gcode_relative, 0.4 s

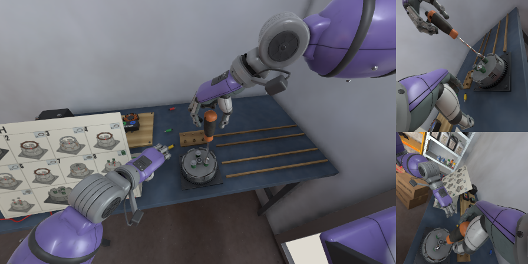R 399 -123 268, 1 -2 -100, 47 89 -1, 44, tips 15 17 125, 24 76 126, 6 76 125, -10 40 66. L 408 47 95, 41 -3 -91, -59 75 -29, 70, tips 15 -4 125, 21 -89 125, 4 -89 125, -12 -90 122. Base. Camera 132 -20 538, 65 -17 -74, -25 -97 0

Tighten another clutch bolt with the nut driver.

T1 G91 G1 X1.0 Y0.3 Z0.6 A0.0 B0.5 C42.5 S43.9
T2 G91 G1 X0.0 Y0.0 Z0.0 A0.0 B0.0 C0.0 S70.0
